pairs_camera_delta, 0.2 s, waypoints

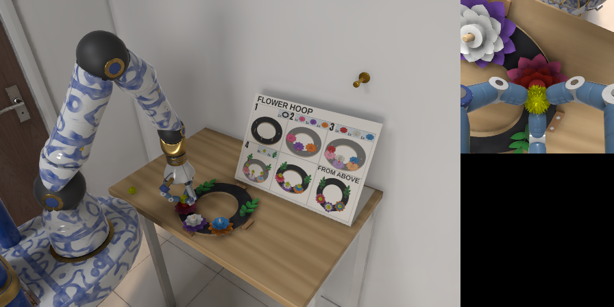R -143 144 1128, 7 83 56, -64 -39 66, 21, tips 0 -19 132, 17 8 132, -15 9 132. Base. Camera 777, -8 -83 -56

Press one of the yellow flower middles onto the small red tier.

position x=-1 y=-7 z=-4 rotation rx=+0.0 ry=+0.1 rz=+0.0 grip=+5 thumb thumb_x=+0 thumb_y=-3 thumb_z=+0 index index_x=+2 index_y=+2 index_z=+0 middle middle_x=-3 middle_y=+2 middle_z=+0 | base forward=+0 left=+0 turn_left=+0.0
